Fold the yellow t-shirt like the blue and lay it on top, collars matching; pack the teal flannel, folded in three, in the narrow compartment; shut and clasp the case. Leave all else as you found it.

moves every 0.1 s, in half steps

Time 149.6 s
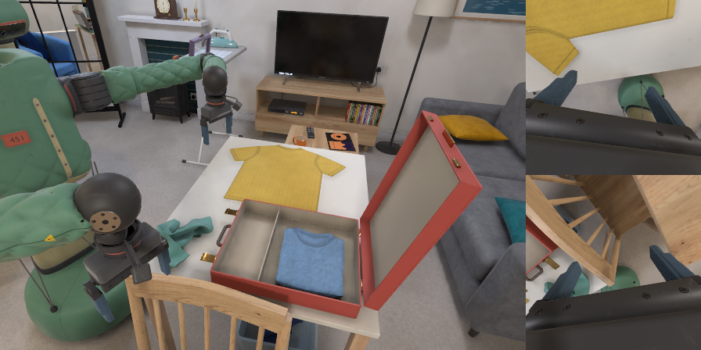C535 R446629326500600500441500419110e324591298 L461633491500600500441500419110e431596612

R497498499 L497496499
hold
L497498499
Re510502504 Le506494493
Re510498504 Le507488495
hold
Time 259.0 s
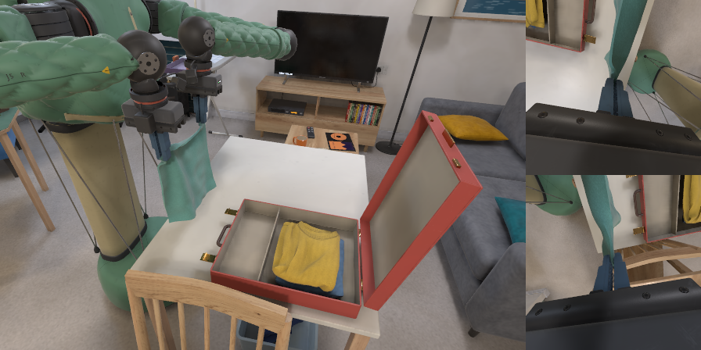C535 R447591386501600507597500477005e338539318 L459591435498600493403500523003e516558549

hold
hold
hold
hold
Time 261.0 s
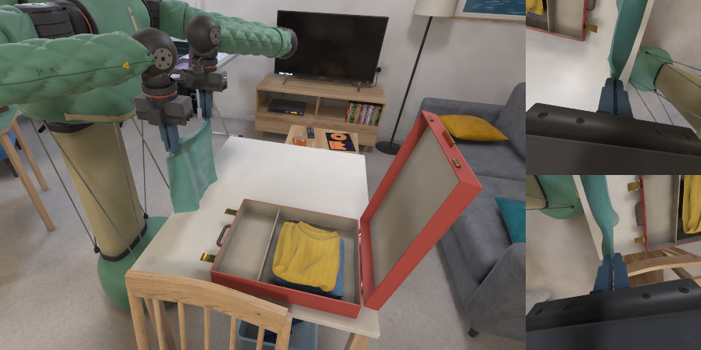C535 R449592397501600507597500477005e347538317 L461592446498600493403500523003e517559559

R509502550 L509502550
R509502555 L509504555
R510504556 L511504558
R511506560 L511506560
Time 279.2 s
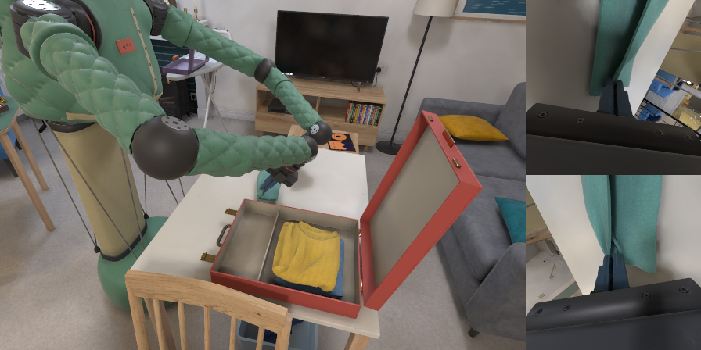C535 R503662453445583507582556489004e453570362 L518665502429570509431428509003e500598607

R475492503495500465500
R475492503496500463500
R475496503496500463500
R475494503496500463500
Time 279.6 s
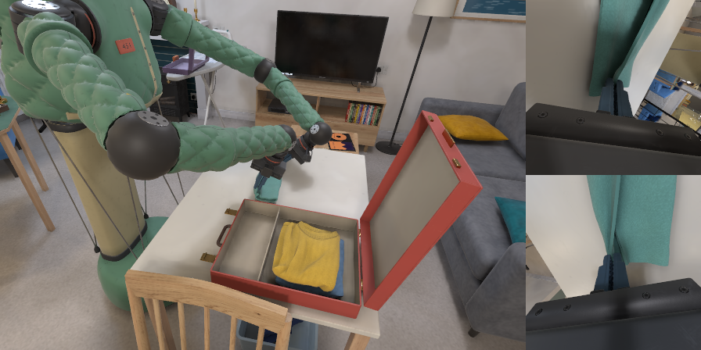C535 R498662454469595504594532487004e447564355 L518665502429570509431428509003e500599607

R475496502496500463500
R473498502496500463500
R475500502495500465500
R477502501493500466500e484502487
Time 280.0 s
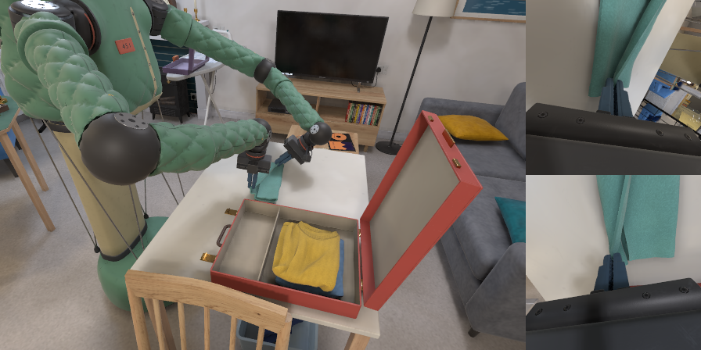C535 R493661455495600501599505486004e441563349 L518665502429570509431428509003e500599607

R477504503494500470500e487504490
R477506503496500474500
R480506499495500476500
R484506498496500480500
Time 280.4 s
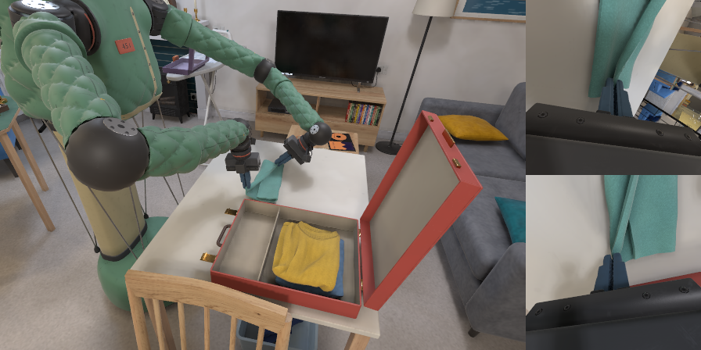C535 R490662455516599498598484487004e437565346 L518665501429570509431428509003e500599607

R488504498
hold
hold
hold
hold
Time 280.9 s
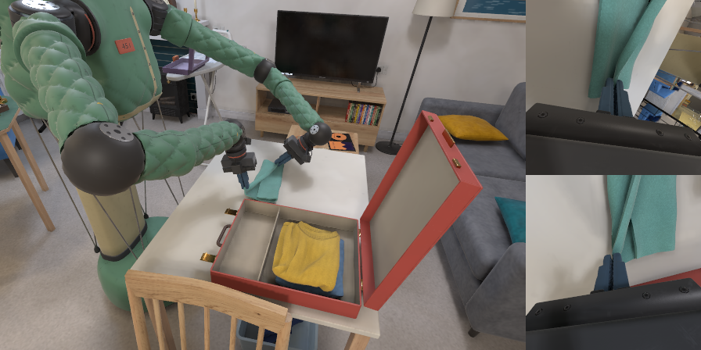C535 R489663456521598498597479487004e436566346 L518665501429569509431428509003e500599607

R499500496497500508500
R501500497498500516500
R506498498500500522500
R506496500502500525500
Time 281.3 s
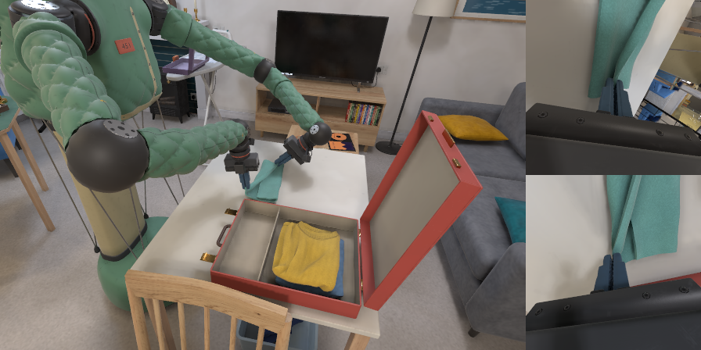C535 R490663456513599499598487487004e438565347 L518665501429570509431428509003e500599607

R508498499501500530500
R510498498502500532500
R513498499503500533500e532496526 L501498504501500502500
R515498500503500533500e536498531
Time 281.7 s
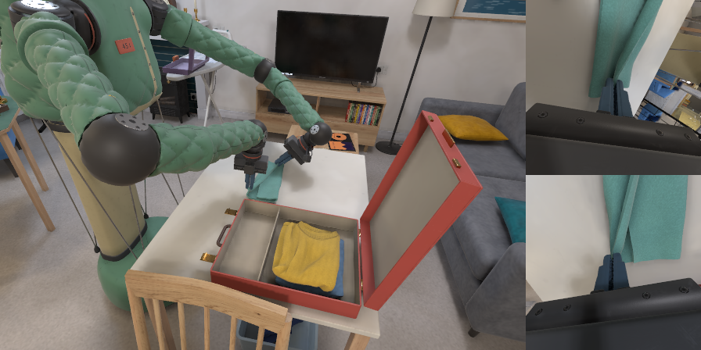C535 R492663456492600502599508487003e442563350 L518666501428569509431428509003e500599606

R517498500503500535500 L501496502
R517496500502500538500 L501496502
R514498498504500537500
R517498500504500537500
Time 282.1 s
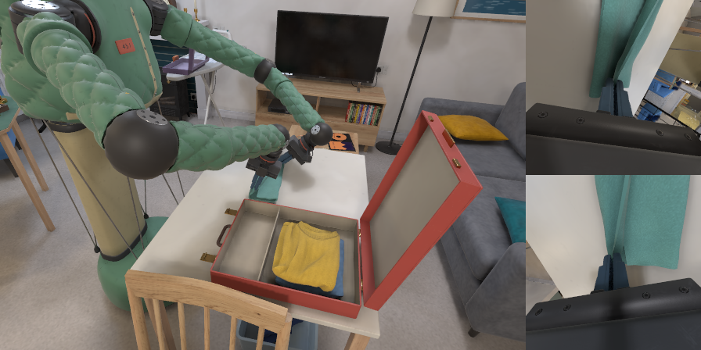C535 R496663455466594504593534487003e448565356 L518665502428569509432428509003e500599606

R519500499503500535500
R517500500505500535500 L500496500
R514500498505500533500e532524543 L500498500501500502500
R514500498503500529500e534524547
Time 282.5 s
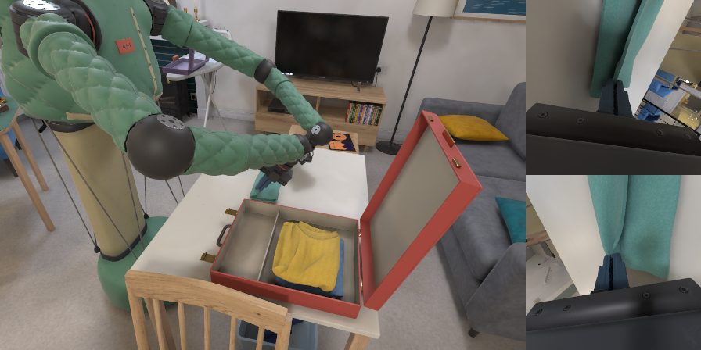C535 R500664455443582508581557489003e454569363 L519665501428569509432427509003e500599606

R516502498502500527500e531526546
R513504499503500525500e529528545 L498496501
R510504498502500521500
R508502499502500516500
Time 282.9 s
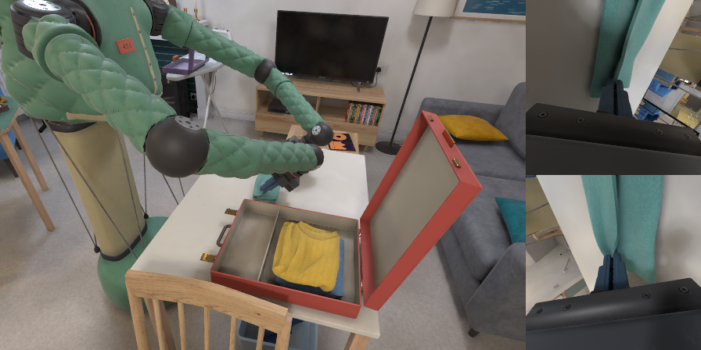C535 R504665454430570509570571490003e458572369 L519665501428568509432427509003e500599606

R504500499502500510500
R500498500
hold
hold
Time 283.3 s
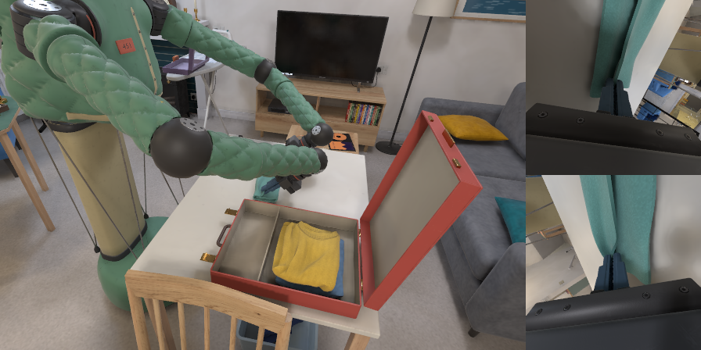C535 R504665454427567510567574491003e459574371 L519665501428568509432427509003e500599606

R500492500500500500515 L500492500500500500516
R506486500 L506484498
R513474499 L512472497e520474479
R516466498 L516466498e527456481
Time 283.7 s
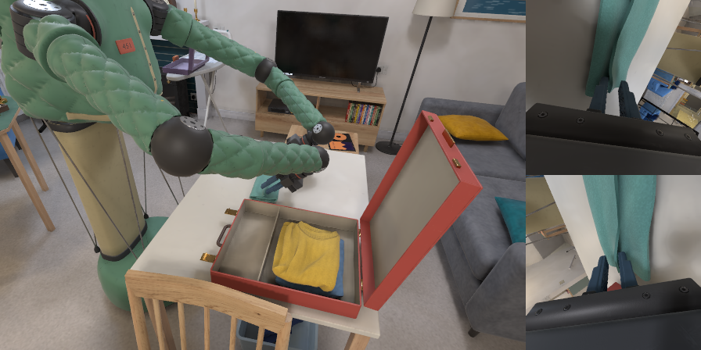C535 R506662454426567510566574491018e460573371 L520663501427568509432427509019e502596605

R512474497 L513474499e520468481
L503490501
L498496501
hold
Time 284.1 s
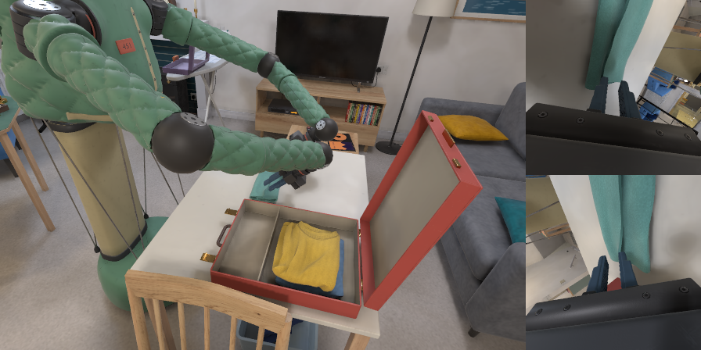C535 R508659454427567510566574491018e460571371 L522660501428568509432427509019e504591605

hold
hold
R499494498495504498520 L497494499503496497519
R501490497491510495500 L498492501506490493500
R501488497491514493500 L498488501508488493500
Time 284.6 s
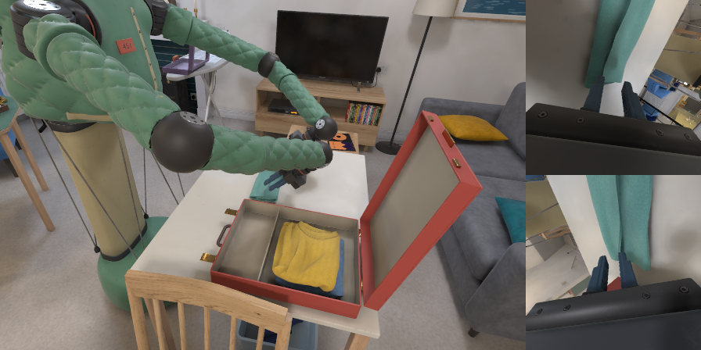C535 R508659453428569510567573486024e460570370 L522659501429570508430428505038e504591606

R501488497491514493500 L498488501509486490500
R503486497488516492500 L498488501509484490500
R503486497485518491500 L498488501511482489500
R501486497485518491500 L498488501513480488500
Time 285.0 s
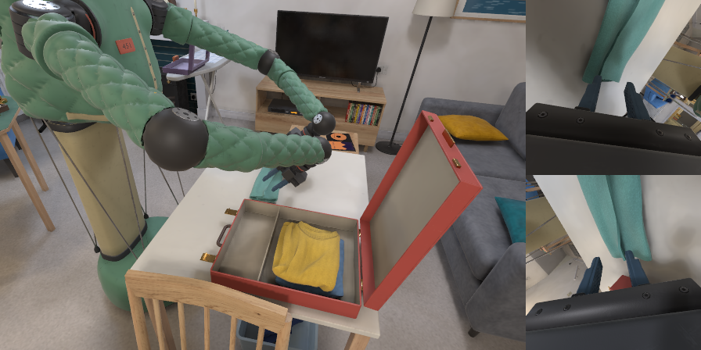C535 R509657453433574512569567472038e458567367 L522657501433574506425434492038e504589610

R501486497485520491500e500484496 L496486501512480487500
R501486497485522489500e500480494 L496488501512480487500
R502486495484522487500 L498488501512478487500
R500490496482522488500 L498490501514476486500
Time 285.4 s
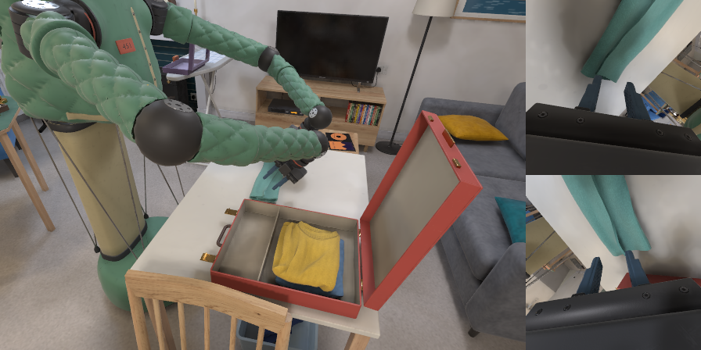C535 R509654452442580513568557454038e456562363 L522655501440580503422443474038e504586613

R501490497482524488500 L496490501515476483500
R499492498482524488500 L496492501513476484500e505484502
R499496496484526487500 L497496503511474485500
R499496496486532486500 L496496501509470485500
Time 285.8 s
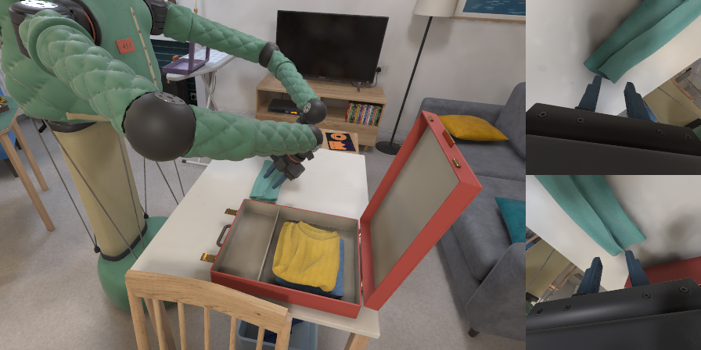C535 R510653451451587512562544435038e454558360 L522654502450587501423456455038e504582617

R497496499490534487500 L494496500507466484500
R497496499492536486500e484492483 L494496502505466485500
R495498498492536486500 L494498502505466485500
R496498500493536488500 L493498503505466485500
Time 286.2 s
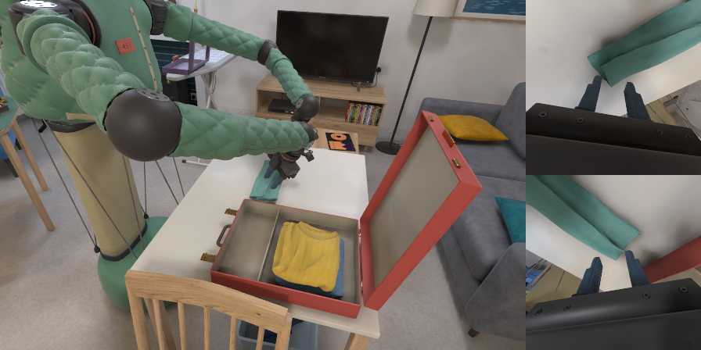C535 R510653451464592517547533418038e450555355 L521654502461592494432466434038e501581623

R495502498493534488500 L493500503505466485500
R496500500492534486500 L493500503503468486500
R496500500491534489500 L490500502503470486500
R496502500491532489500e496494495 L491500504503470486500e496498510
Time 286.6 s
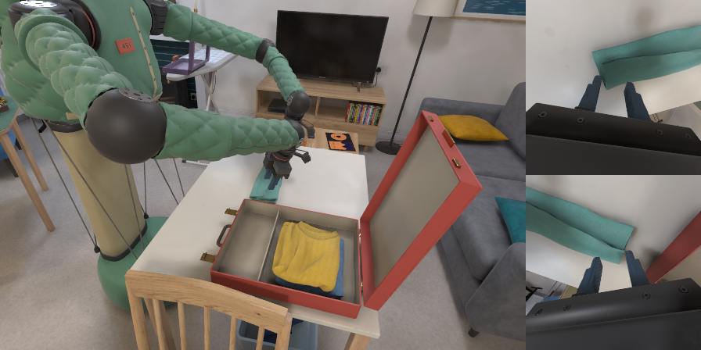C535 R509654451477596518527524407038e445554351 L519655502473596488447475419038e499581629

R494502500493530488500 L490502502504470488500
R496502500493528488500 L490502502504472488500
R493504499494528490500 L490502502504474488500
R494504500494526490500 L491502504504476490500
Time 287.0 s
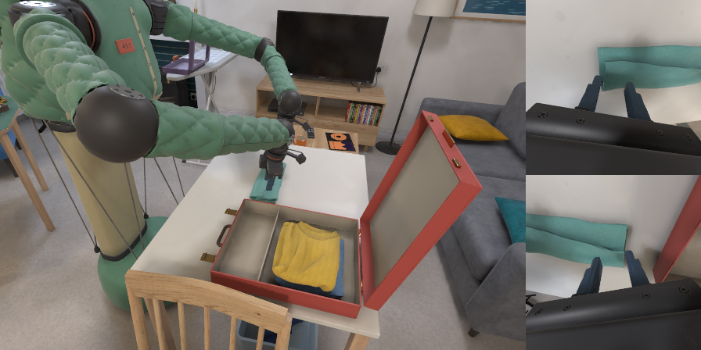C535 R508655451489598517507517402038e443552349 L518656503485598487463482409038e498580632

R494506500494524491500 L491504504503476490500
R494506500494524491500e503502503 L493504503503478490500
R492504501494522491500 L493502503503480490500
R494502500495518493500 L492502501503482490500
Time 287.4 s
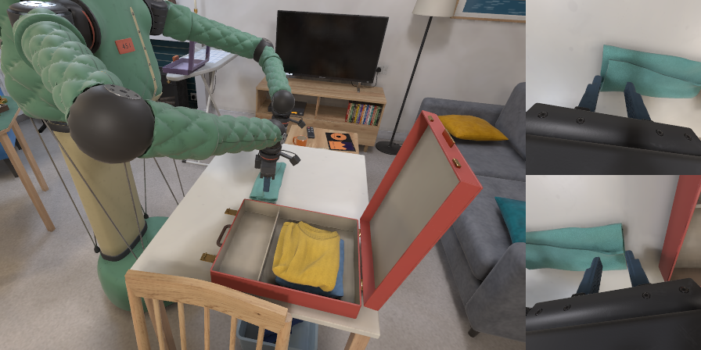C535 R507657450498599513491513401038e442552348 L516657504494599487478486404038e496581633

R494504500498514494500 L492502501501486493500
R496502501499508496500 L496500500501492497500
R498500501499504498500 L498498501
hold
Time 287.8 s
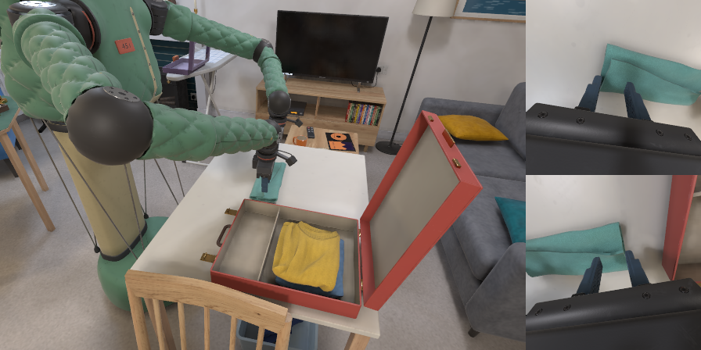C535 R507658451502599512484512402038e441552347 L516657504498599488485488402038e496582633

hold
R496496501499492498494
R497496503497486499500
R497496503497482499500
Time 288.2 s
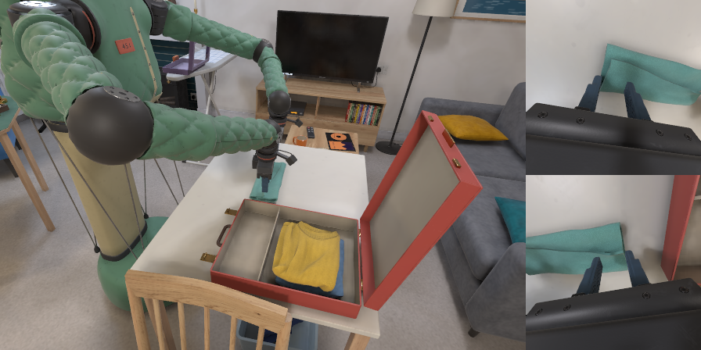C535 R507658451502599511489512401038e442552348 L516657504498599488484488402038e496582633

R500496504497478499500
R500498504499476498500
R498498505499476498500e516494513
R497496503497474499494
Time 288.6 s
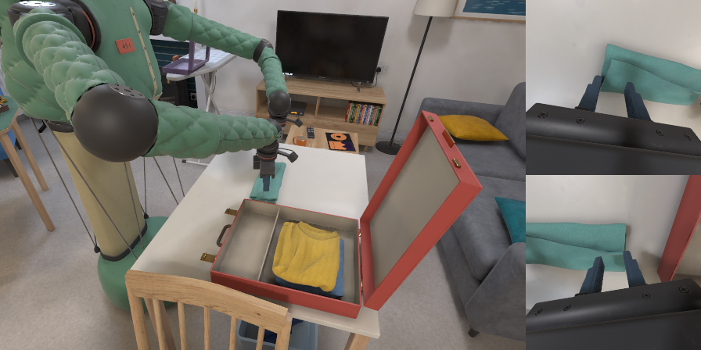C535 R507658452501599511506511401032e443551349 L516657504498599488484488402038e496582633

R500494504497472497500
R498498505497470497500
R498498505497468497500
R498498505497466497500
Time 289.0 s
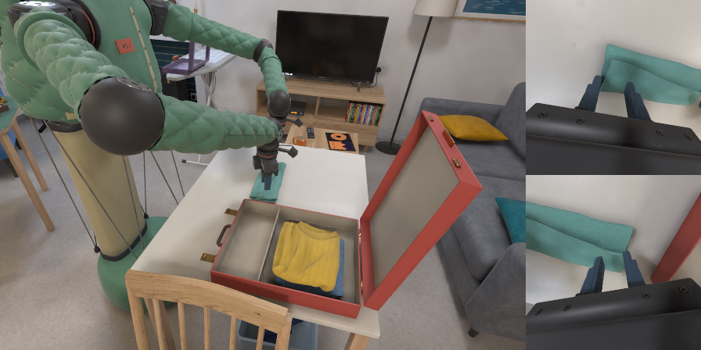C535 R507657453500600508528508404031e445549351 L516657504498599488484488402038e496582633

R498496505497466499500
R498496505497464499500
R498496505497464497500e521492520
R498498505497462497500
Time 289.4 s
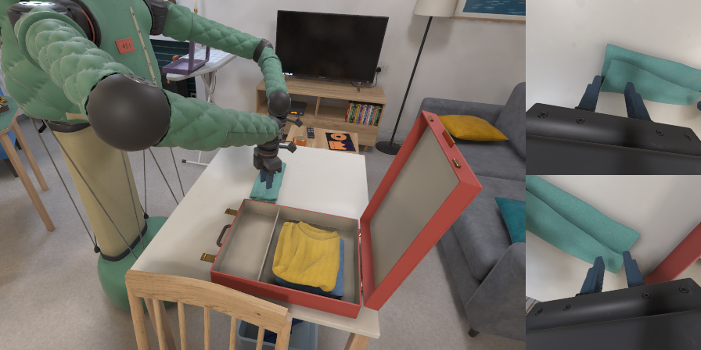C535 R507657454500600506552505415031e448548352 L516657504498599488484488402038e496582633

R498498505497462497500
R498498505497462497500
R497496508497462497500
R497498508497462497500
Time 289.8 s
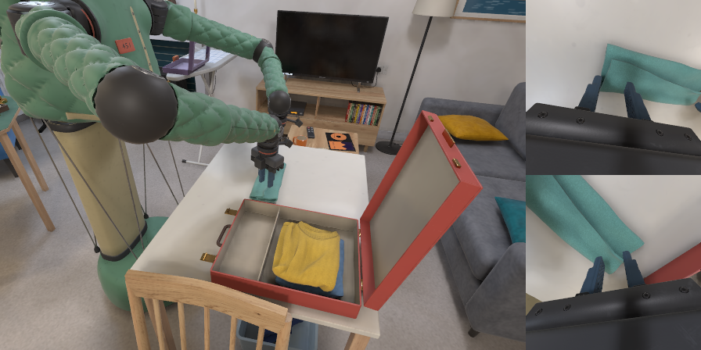C535 R507657455500600504574502433031e450546354 L516657504498599488484487402038e496582633

R496500506496464500500e517498517
R496504506496466500500
R499506507498466501500e518500519
R499508507498466501500
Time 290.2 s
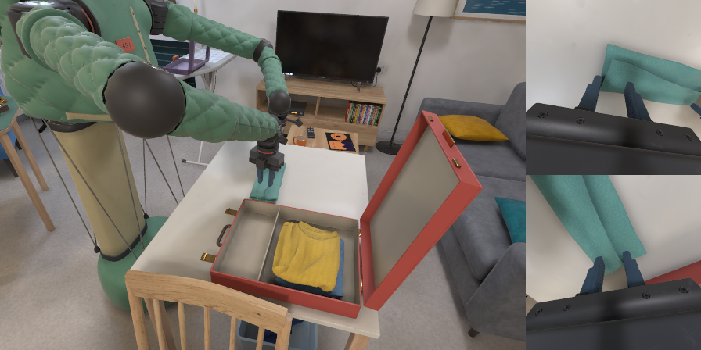C535 R506659456500600502589501455031e453545357 L516657504498599488484487402038e496582633

R498506505497466499500
R494510502497468499500
R496510501497472499500
R498510501500482500500
